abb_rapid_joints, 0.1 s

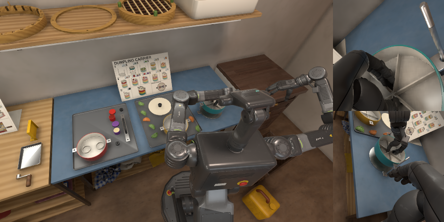R joints 121 85 -92 89 125 -96 -56, 371 -446 271, 0 0 -100, 34 94 0, 96, tips 15 -12 123, 21 106 124, 4 106 125, -13 107 122, -28 104 102. L joints 90 -8 -92 75 49 -91 97, 516 -137 87, 2 -2 -100, -97 -22 -1, 25, tips 14 -24 125, 23 -63 126, 6 -65 126, -10 -43 56, -22 -42 51. Torso joints 261. Base. Camera -262 324 985, 62 -10 -78, -9 -99 5
T_ROB_R: MoveAbsJ [120.6,84.9,-91.7,89.0,125.4,-96.3,-56.1], vmax, fine, tool0;
T_ROB_R: g_MoveTo 96.0;
T_ROB_R: Set_thumb [15.1,-12.1,123.1];
T_ROB_R: Set_index [21.1,105.7,124.2];
T_ROB_R: Set_middle [4.0,106.3,125.3];
T_ROB_R: Set_ring [-12.5,106.7,121.6];
T_ROB_R: Set_little [-28.1,104.4,102.2];
T_ROB_L: MoveAbsJ [89.9,-7.9,-92.1,75.0,49.0,-90.7,97.0], vmax, fine, tool0;
T_ROB_L: g_MoveTo 25.0;
T_ROB_L: Set_thumb [14.5,-23.8,124.7];
T_ROB_L: Set_index [23.2,-62.6,126.0];
T_ROB_L: Set_middle [6.3,-65.2,125.8];
T_ROB_L: Set_ring [-10.1,-42.7,55.9];
T_ROB_L: Set_little [-21.9,-41.9,50.7];
Set_torso [261.0];
Set_base [0.0,0.0,0.0];

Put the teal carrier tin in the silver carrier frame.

T_ROB_R: Set_thumb [14.9,-12.0,123.1];
T_ROB_R: Set_ring [-12.6,106.7,121.6];
T_ROB_R: Set_little [-28.2,104.3,102.2];
T_ROB_L: MoveAbsJ [89.4,-7.9,-92.4,74.9,48.6,-90.3,97.2], vmax, fine, tool0;
T_ROB_L: g_MoveTo 10.4;
T_ROB_L: Set_thumb [15.7,-47.0,118.4];
T_ROB_L: Set_index [23.0,-53.6,123.5];
T_ROB_L: Set_middle [5.1,-52.5,120.8];
T_ROB_L: Set_ring [-10.6,-42.1,56.4];
T_ROB_L: Set_little [-21.6,-41.9,50.7];
Set_base [0.1,-0.1,0.0];
